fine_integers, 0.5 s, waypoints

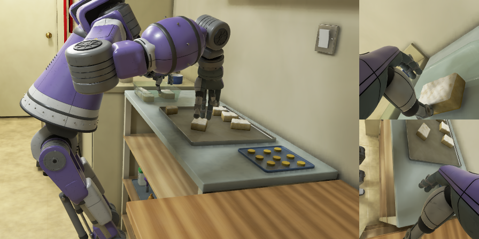R 236 -382 178, -15 -21 -97, 56 79 -26, 96, tips 15 -12 123, 23 106 124, 6 106 125, -10 40 66. L 412 512 55, 33 40 -85, -77 -40 -49, 64, tips 15 -8 124, 23 -87 125, 6 -86 125, -10 -40 66. Base. Camera -140 -1239 441, 33 90 -29, 94 -32 7
23620,-38233,17819,-9254,-28955,3863,9600,1509,-1225,12300,2326,10558,12427,591,10614,12531,-1002,4025,6628,41230,51190,5540,-22564,12895,-1246,6359,1508,-814,12433,2344,-8716,12481,636,-8630,12523,-999,-4047,6576,0,0,0

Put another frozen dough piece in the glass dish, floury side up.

23651,-38235,17827,-9314,-28943,3847,9600,1493,-1193,12310,2262,10562,12425,543,10616,12531,-1000,4025,6620,40555,47763,11263,-22721,16919,-91,6465,1536,-785,12435,2407,-8679,12493,639,-8654,12539,-998,-4047,6586,36,-2,6
